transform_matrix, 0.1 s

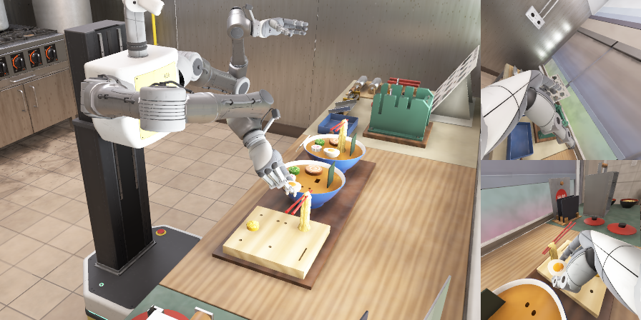R 657 -133 134, 61 21 -76, 36 -93 3, 19, tips 15 26 134, 16 75 135, 7 47 72, -11 44 64. L 402 521 417, 99 -11 -10, -11 -99 -2, 104, tips 9 10 133, 25 -112 135, 6 -113 135, -11 -113 131. Base. Camera 1031 -1150 762, -41 79 -46, 89 46 0
right matrix: 0.707 0.357 0.610 0.657 0.291 -0.934 0.209 -0.133 0.644 0.030 -0.764 0.134; gripper: 0.019; thumb: 0.015 0.026 0.134; index: 0.016 0.075 0.135; middle: 0.007 0.047 0.072; ring: -0.011 0.044 0.064
left matrix: 0.093 -0.110 0.990 0.402 -0.034 -0.994 -0.107 0.521 0.995 -0.024 -0.096 0.417; gripper: 0.104; thumb: 0.009 0.010 0.133; index: 0.025 -0.112 0.135; middle: 0.006 -0.113 0.135; ring: -0.011 -0.113 0.131
base: 0.000 0.000 0.000

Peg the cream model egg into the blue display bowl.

right matrix: 0.707 0.358 0.610 0.664 0.292 -0.933 0.209 -0.088 0.644 0.030 -0.764 0.148; gripper: 0.005; thumb: 0.015 0.041 0.131; index: 0.018 0.059 0.131; middle: 0.007 0.047 0.069; ring: -0.011 0.045 0.062
left matrix: 0.092 -0.110 0.990 0.403 -0.036 -0.994 -0.108 0.521 0.995 -0.025 -0.095 0.417
